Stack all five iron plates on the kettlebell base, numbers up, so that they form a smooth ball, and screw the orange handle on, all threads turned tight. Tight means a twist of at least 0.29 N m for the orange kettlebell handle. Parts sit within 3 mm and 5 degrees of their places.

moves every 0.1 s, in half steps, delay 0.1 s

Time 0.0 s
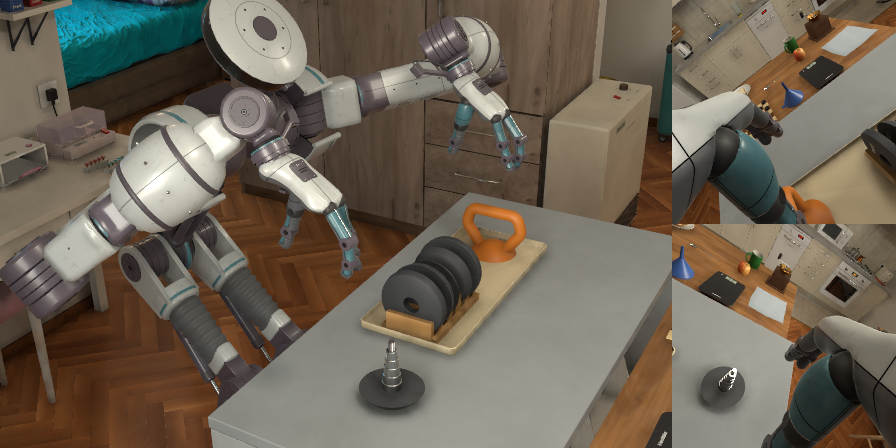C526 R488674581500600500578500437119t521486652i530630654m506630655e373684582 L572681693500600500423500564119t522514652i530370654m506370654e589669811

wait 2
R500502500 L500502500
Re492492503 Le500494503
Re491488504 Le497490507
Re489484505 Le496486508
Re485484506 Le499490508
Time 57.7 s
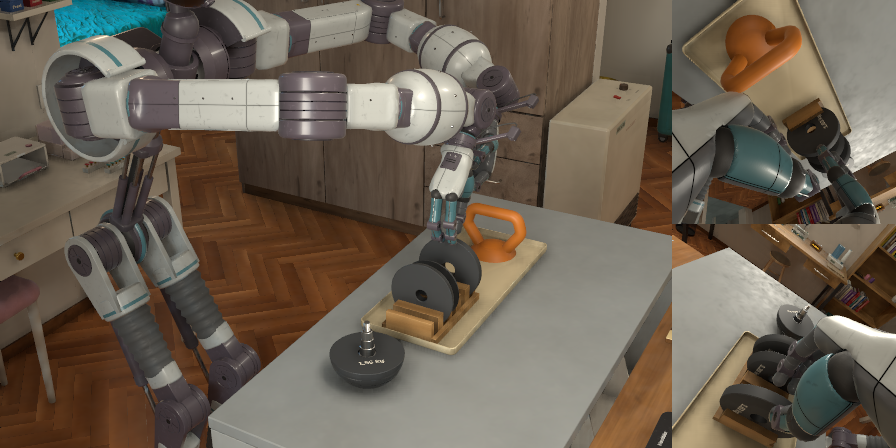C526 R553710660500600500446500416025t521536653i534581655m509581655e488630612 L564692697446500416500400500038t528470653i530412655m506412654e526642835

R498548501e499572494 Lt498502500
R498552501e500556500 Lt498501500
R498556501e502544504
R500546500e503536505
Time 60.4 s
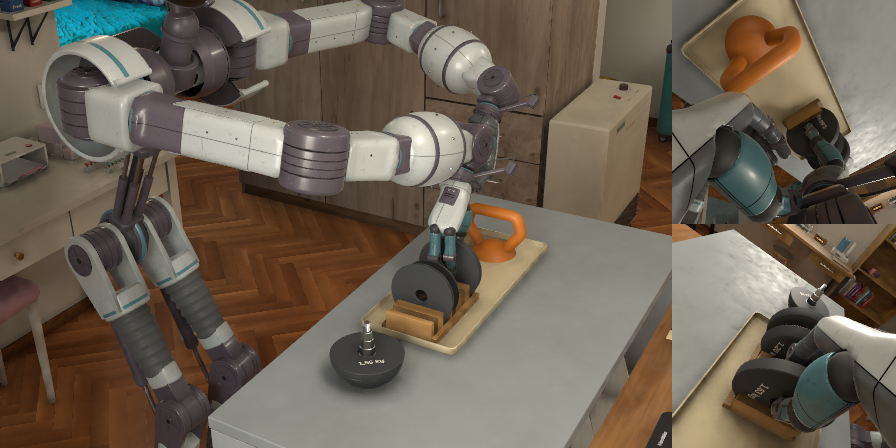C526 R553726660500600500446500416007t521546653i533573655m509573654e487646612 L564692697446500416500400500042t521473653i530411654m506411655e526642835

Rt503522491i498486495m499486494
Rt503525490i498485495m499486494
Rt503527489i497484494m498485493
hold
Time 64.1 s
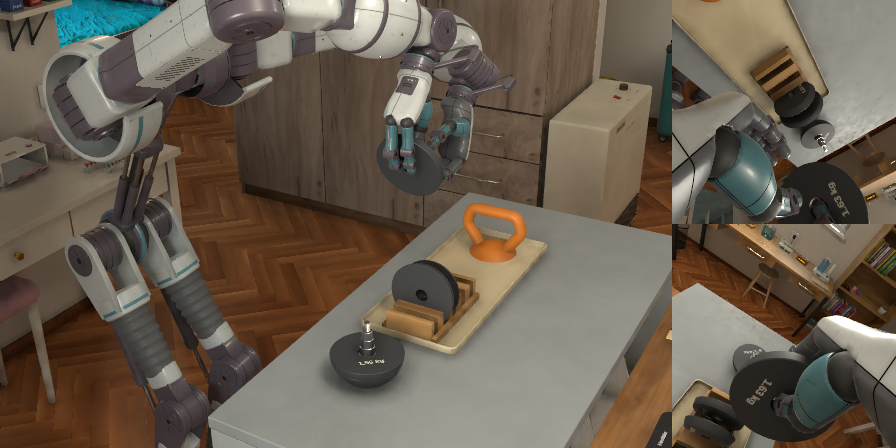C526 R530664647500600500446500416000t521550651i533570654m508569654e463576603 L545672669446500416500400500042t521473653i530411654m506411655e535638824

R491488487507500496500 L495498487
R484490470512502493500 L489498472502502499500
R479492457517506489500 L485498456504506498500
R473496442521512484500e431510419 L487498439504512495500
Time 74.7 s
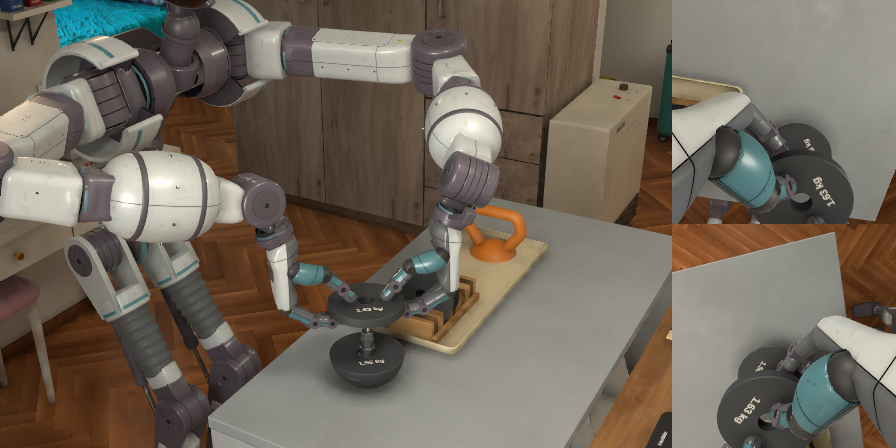C526 R497709592585550516451587491020t521538653i533578655m509579655e366625547 L520710595414548484452412492013t521457652i529424654m505424656e551638716

R499522498e512502500 L506526499
R497530499 L504534500
R496534502e508514498 L503538501
R493542504e505532497 L499546503
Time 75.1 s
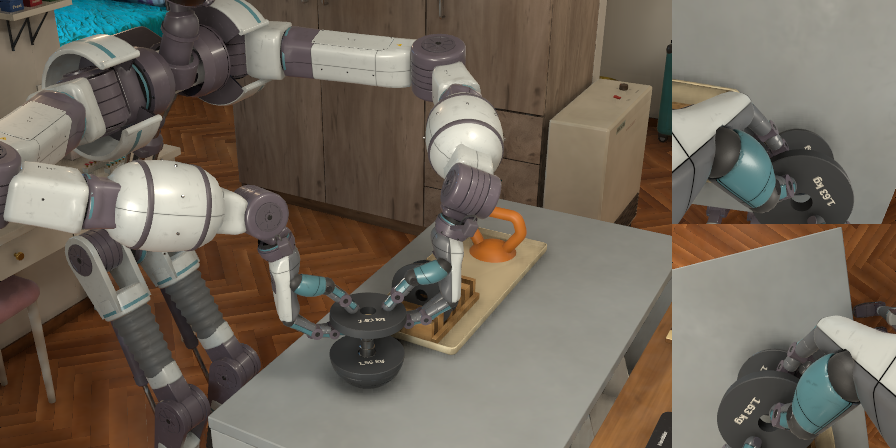C526 R497715591585550516451587491019t521538653i533578655m509578654e368626546 L521717595414548484452412491013t521457652i529424654m505424656e551642715

R495540503e504534498 L501542502
R496530500i499493498m500492497 L502530499t507473489i500522491m501517491
R494522501 L501524502
R495518503 L499522503
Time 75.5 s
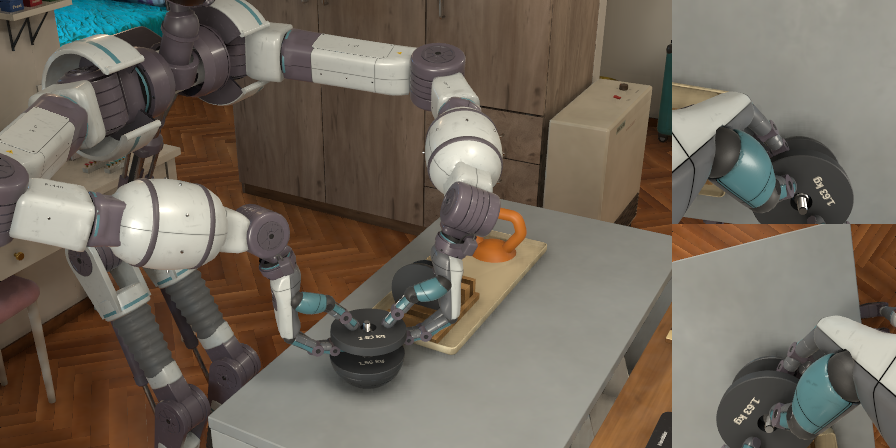C526 R497723591585550516451587491019t521538653i533578655m509578654e369631546 L521724595414548484453412491013t521457652i530424654m505424656e550645715

R495510503i500494498 L501512502
R496502502
L501504502m502514493
Rm499496498
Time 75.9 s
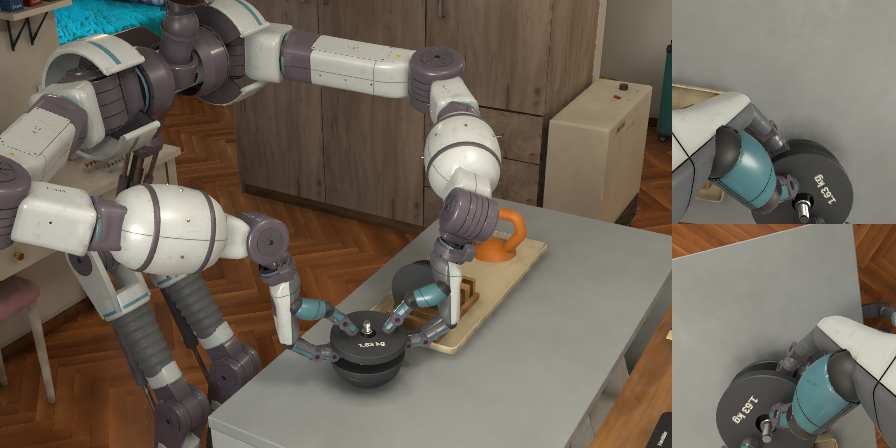C526 R497725592585550516451587491018t521538653i534578654m509575654e370632546 L521726595414549484452413491012t523458652i530424655m505427654e550647714

Rm499497498
Rm499498498
R496498500499500503500t500499500i499495498m499499498 L502502499502500495500t502485496i499511496m500506497
R491498500499500507500m499500498 L504502500501500490500t499500500i499500500m499500500
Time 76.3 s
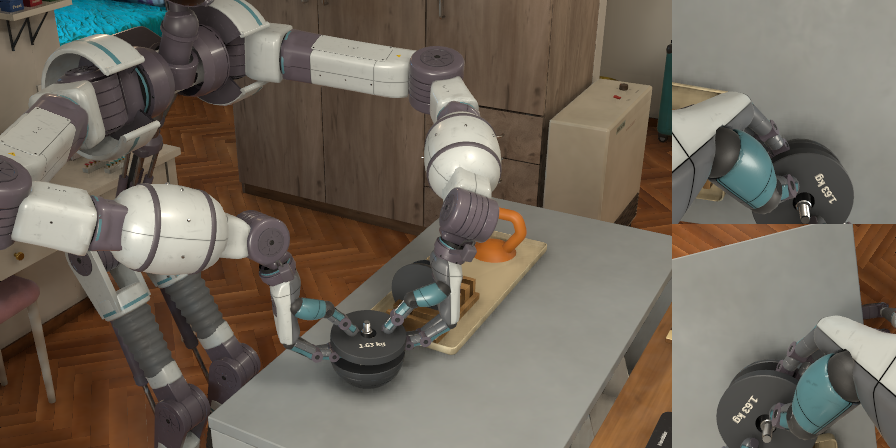C526 R497725592585550516450586491018t521538653i534578654m509575653e370632546 L521726595414549485452413491013t524458652i530424655m506427655e550647714

R486500499497500511500m500501499 L509504500502500483500t500501500i500499500m500499500
R483500498497502515500i499495498m500502499 L513504502503500476500
R480500497496502518500m500503501 L513500502504500473500t500499499i501502499m500499499
R482500496497500520500i499495499m500502501 L515498503504500473500t500499499i500501499m500499499e499452489
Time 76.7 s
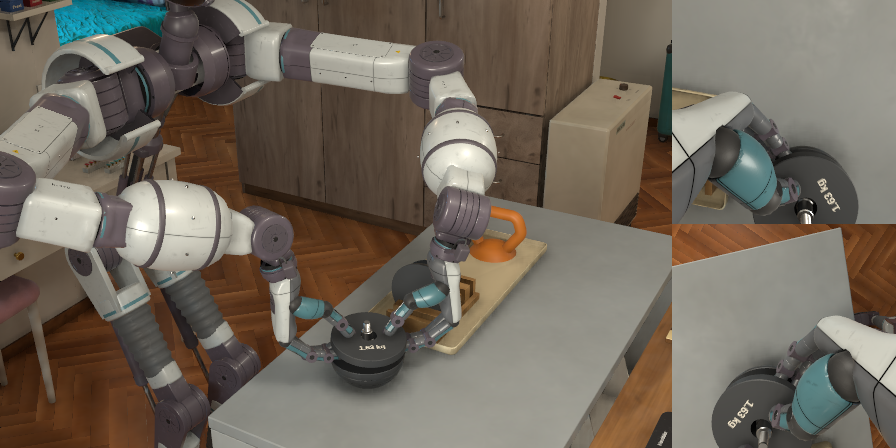C526 R495726591581557515444582490021t521537653i534579654m509578653e372631546 L522727595420558485443419489019t524462653i530421655m506424655e550644713

R482498496495500521500e525480500 L515498503504500475500t500499499i500498500m500498499
R484498495494500519500e525476500 L514498504504500477500i500498500
R488494500495500516500i499495499 L509486504503500485500
R488498500497500515500i499499499 L506472503i500501500m500502498
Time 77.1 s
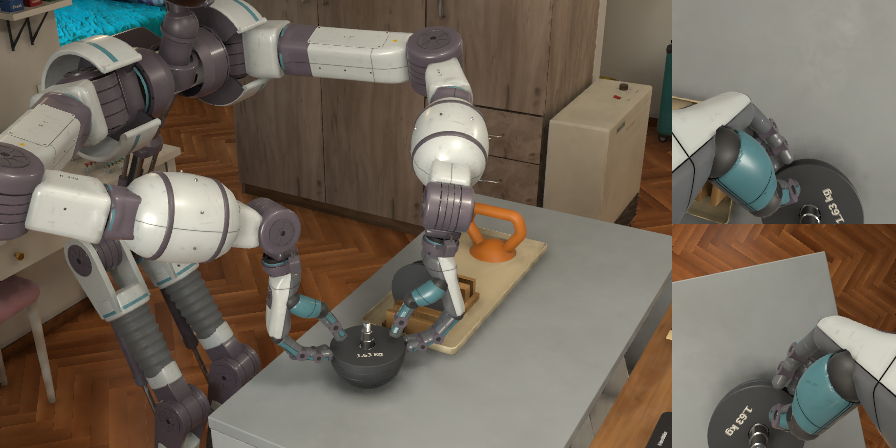C526 R491726590573567513434574488019t521537653i533574653m509579654e376628546 L526728596430570487431429487021t524462652i530420655m506421655e549635711

R490484499500500512500i500504501 L505446502t499501501i500501500m500499500
R492464498i501505501 L504420498t498501501
R496434500 L500400500t498501501e500444513
R497410499 L498394505500500500500i499500500e500440516
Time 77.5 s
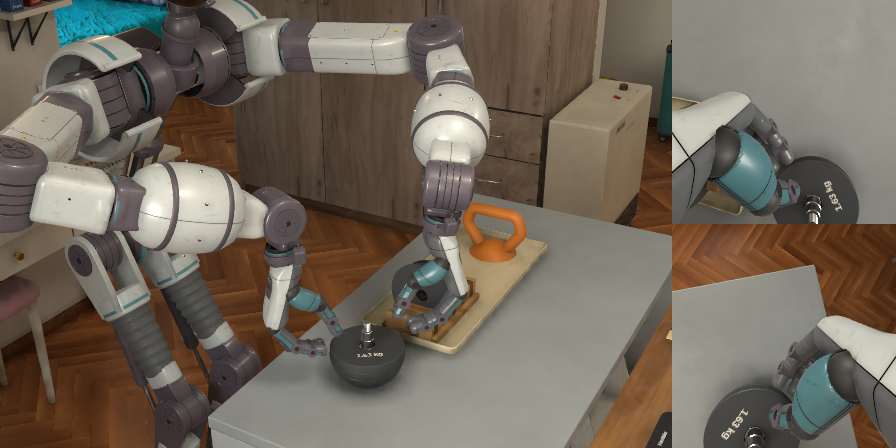C526 R489719590568572513429569487021t521537653i533578654m509578654e376624546 L527713596432572487430430487022t522463653i530421655m506421655e550627713

R504398503498500501500 L501400515497496504500e505448529
R511404508497496504500 L510418526495492507500
R522424520495490507500 L517444548493488513500
R539442529492486514500e567450507 L522460565489484517500
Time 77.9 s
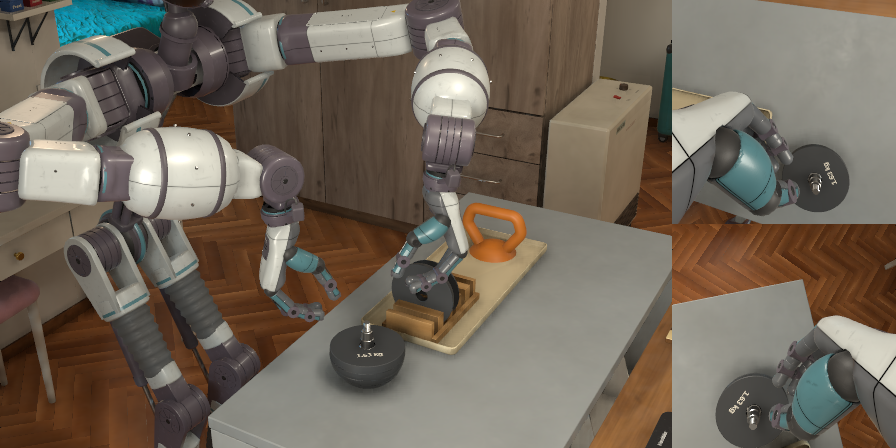C526 R489702591567573513429568485021t521537653i534579654m509578654e374619547 L527697600430570483432428486022t522463653i530421655m506421655e551619718

R550464541489482517500e602442512 L525480580486478521500
R562480551486476521500 L526494590486474524500
R565494556486472524500 L527506595485474526500
R567498557484472525500 L526508593485474526500e510540640
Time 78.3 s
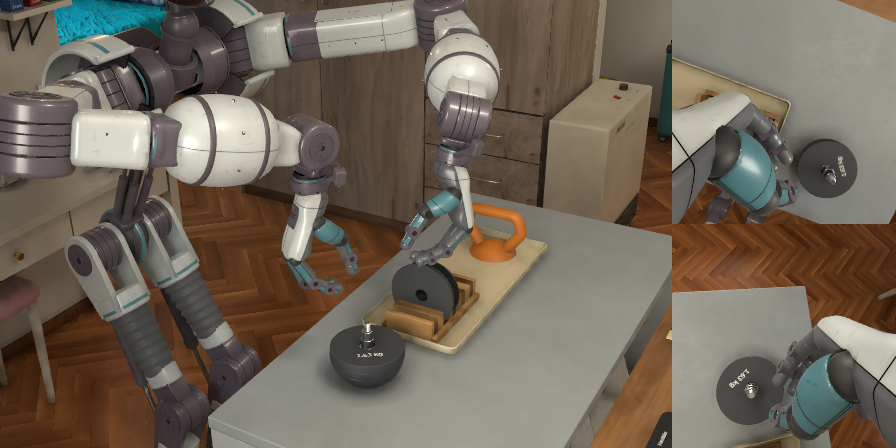C526 R500696601553583516424555467021t521537653i534579654m509578654e399607551 L532693617425555463447417483022t522463653i529421655m506421655e557624748

R566500558483472523500e644462547 L525508591484474525500e500534639
R566500558483472523500e639466554 L523506592484474525500
R564500559483472523500e634472561 L524506594484474525500
R564502559483472523500e631480570 L522510595484474525500
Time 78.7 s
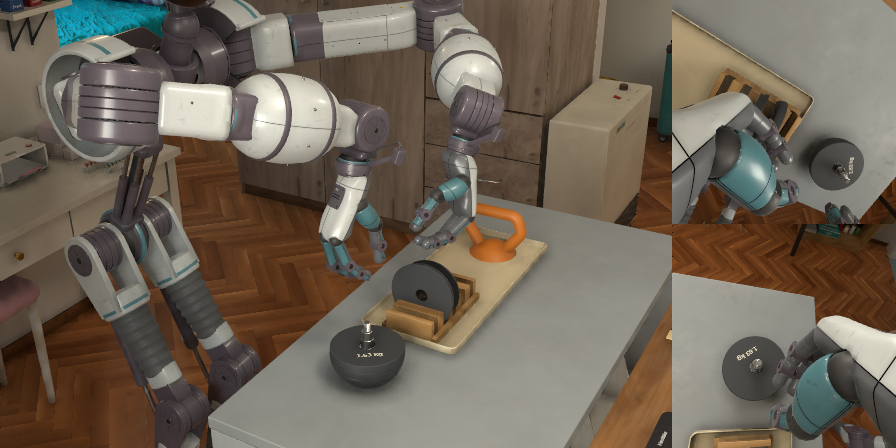C526 R512697612535592515424537446021t521537653i534579654m509578654e428601561 L537694635426537444465407485022t522463653i529421655m506421655e555632776

R567500559485472522500e623482574 L523508592484474525500
R566500558485472522500 L523510592484474525500
R564502559483474523500 L522508591484474525500
R564502559483474523500 L519508590486474524500
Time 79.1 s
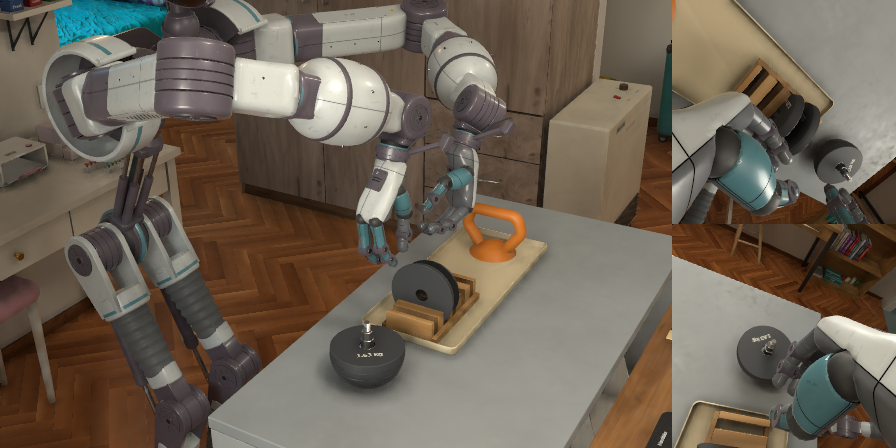C526 R525697624517598510432519429021t521537653i534579654m509578654e452598577 L542695653434518427484402491022t522463653i529421655m506421655e548639802

R560502556485474522500 L518508583486476521500
R553502551487476518500 L517506573487480518500
R539502538489482513500 L512504555490484515500
R527502524493488508500 L507504535492490511500
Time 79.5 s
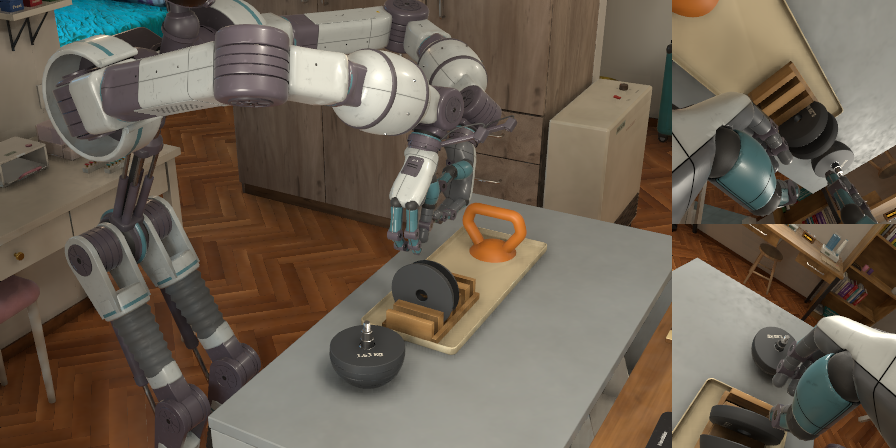C526 R535697634502600502443503418021t521537653i534579654m509578654e468600593 L546695668444503417498400498022t522463653i529421655m506421655e538644819

R515502510496492505500 L504502516496494505500
L500500504
hold
L500500500
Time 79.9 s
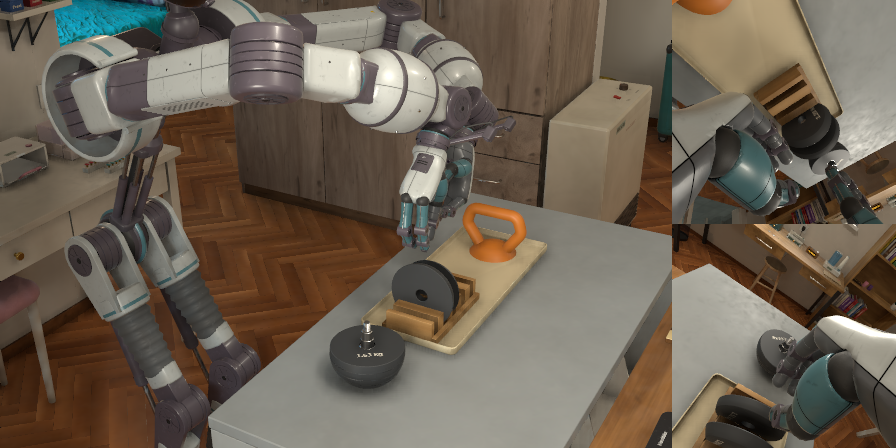C526 R537698635499600500446500416021t521537653i534579654m509578654e471600596 L546695670446500416500400500022t522463653i529421655m506421655e536644822

hold
hold
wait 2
R502502499 L499502498
Le503494496
